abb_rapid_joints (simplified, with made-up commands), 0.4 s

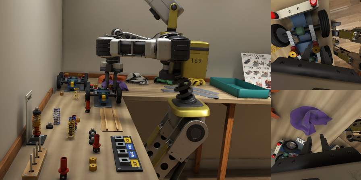R joints 119 103 -107 114 -91 103 -43, 291 -480 151, 0 0 -100, -81 59 0, 29. L joints 87 -16 -92 83 -93 88 167, 308 -167 93, 0 0 -100, -93 37 -1, 30. Torso joints 371. Base. Camera 291 1311 384, -8 -98 -21, -100 6 7
T_ROB_R: MoveAbsJ [119.4,103.0,-107.4,113.8,-91.5,102.7,-42.6], v10, fine, tool0;
T_ROB_R: g_MoveTo 28.8;
T_ROB_L: MoveAbsJ [86.9,-15.9,-91.8,82.6,-93.1,88.5,167.0], v10, fine, tool0;
T_ROB_L: g_MoveTo 30.3;
Set_torso [371.2];
Set_base [0.0,0.0,0.0];

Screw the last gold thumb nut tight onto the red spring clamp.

T_ROB_L: MoveAbsJ [87.4,-15.9,-92.3,82.5,-92.3,87.8,129.0], v10, fine, tool0;
T_ROB_L: g_MoveTo 0.3;
